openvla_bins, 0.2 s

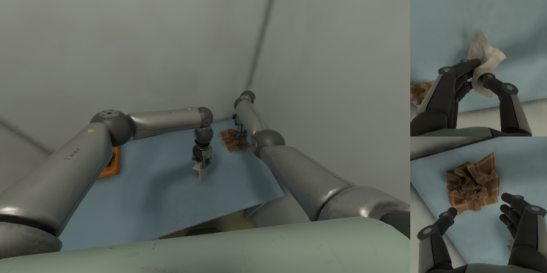R 207 -44 924, -1 62 78, 15 77 -62, 83, tips 0 -51 145, 23 50 147, 0 49 147, -23 50 146. L -18 128 779, -5 60 80, -100 -2 -5, 0, tips 0 5 143, 23 -5 145, 0 -12 147, -23 -4 144. Base. Head -6 53. Camera 1649, 0 -60 -80

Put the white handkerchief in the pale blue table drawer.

128 128 128 128 128 128 168 128 128 128 128 128 128 128 128 128 128 128 128 121 134 123 129 138 144 0 128 128 128 128 128 128 128 128 128 128 128 128 128 128 128 128 128
